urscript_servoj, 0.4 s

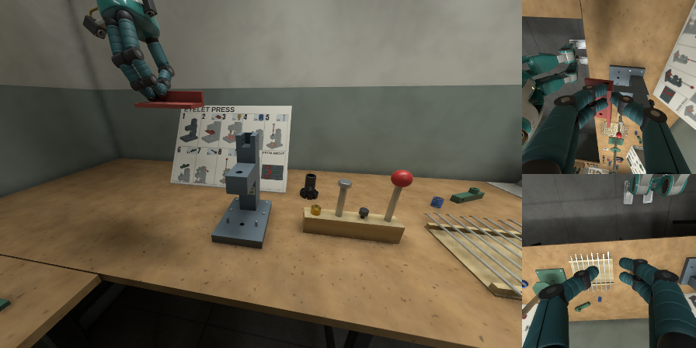R joints 80 105 -38 131 114 -94 -38, 340 -323 310, 2 0 -100, 0 100 0, 29, tips 0 -23 145, 12 22 146, -12 22 146. L joints 91 76 -51 94 111 -99 -136, 487 256 300, -10 -26 -96, 99 -1 -11, 0, tips 0 9 145, 12 -8 146, -12 -8 147. Torso joints 433. Base. Head 11 23. Camera 194 17 283, 90 17 -39, 19 -98 0
servoj([1.3881, 1.8337, -0.6673, 2.2801, 1.9887, -1.6440, -0.6615]) # right
rq_move(197) # right
set_thumb([0.000, -0.023, 0.145]) # right
set_index([0.012, 0.022, 0.146]) # right
set_middle([-0.012, 0.022, 0.146]) # right
servoj([1.5962, 1.3269, -0.8885, 1.6437, 1.9397, -1.7251, -2.3666]) # left
rq_move(255) # left
set_thumb([0.000, 0.009, 0.145]) # left
set_index([0.012, -0.008, 0.146]) # left
set_middle([-0.012, -0.008, 0.147]) # left
set_torso([0.433])
set_base([0.000, 0.000, 0.0000])
set_head([0.1910, 0.4009])

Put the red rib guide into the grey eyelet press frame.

servoj([1.4029, 1.5624, -0.7144, 2.4286, 1.5855, -1.5572, -0.2201]) # right
set_thumb([0.000, -0.024, 0.145]) # right
set_index([0.012, 0.023, 0.146]) # right
set_middle([-0.012, 0.023, 0.146]) # right
servoj([1.4344, 1.2905, -0.9116, 1.6512, 1.8575, -1.5903, -2.4267]) # left
set_thumb([0.000, -0.012, 0.134]) # left
set_index([0.012, 0.010, 0.137]) # left
set_middle([-0.012, 0.013, 0.135]) # left
set_base([0.000, 0.000, 0.0001])
